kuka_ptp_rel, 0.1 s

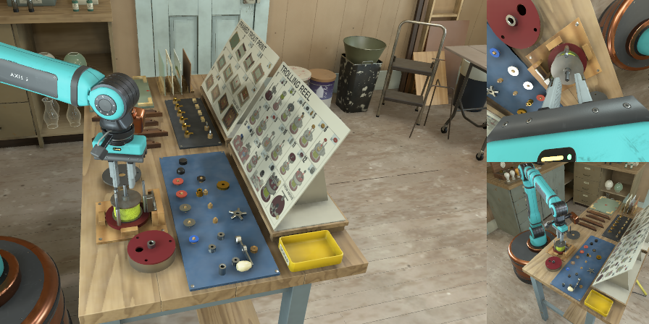R joints 48 -4 104 0 81 -99, 429 -410 109, 0 0 -100, -78 63 0, 26. Camera 113 -1252 742, 53 65 -54, 80 -60 6

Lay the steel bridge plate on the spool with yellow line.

PTP_REL {A1 -1.03, A2 -0.70, A3 0.23, A4 0.02, A5 0.47, A6 4.41}
